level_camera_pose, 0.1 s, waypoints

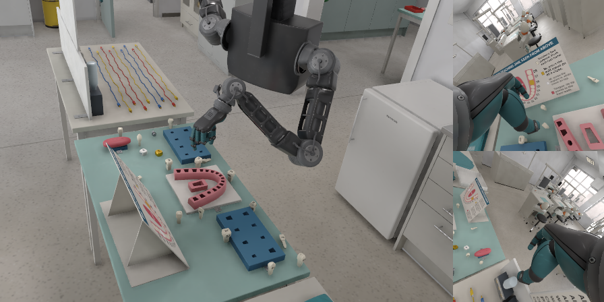R -462 484 1826, 0 100 0, -47 0 -88, 36, tips 15 11 124, 16 81 125, 6 44 75, -10 40 66. L -9 790 1225, 0 100 -1, 75 1 66, 37, tips 15 -11 124, 16 -81 125, 6 -44 75, -10 -40 66. Base. Camera 1082, 5 55 83, 100 -9 0
R385621707500600500453500412036t500500500i500500500m500500500r500500500 L498697556500600499575501566037t500500500i500500500m500500500r500500500 B500500500

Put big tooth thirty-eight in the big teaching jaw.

R397641687501600500472500404028t500506500i500492500m500500499r500500501 L523712543500600500594500534029t500494500i500506500m500500499
